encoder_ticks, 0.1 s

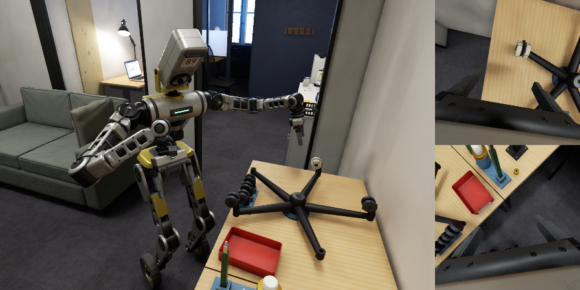R joints 58 50 -41 127 -118 108 57, 430 -219 261, 42 0 -91, 0 -100 0, 110. L joints 3 74 17 98 66 -97 -149, 396 547 229, 25 15 -96, 51 -86 0, 110. Torso joints 389. Base. Camera 1054 -569 767, -69 58 -44, 63 78 3
2703,2621,1578,3497,710,3276,2701,110,2080,2890,2247,3159,2805,943,351,110,389,0,0,2048

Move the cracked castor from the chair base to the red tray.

2703,2622,1579,3500,711,3277,2703,110,2075,2888,2256,3162,2803,939,350,110,389,51,0,2058
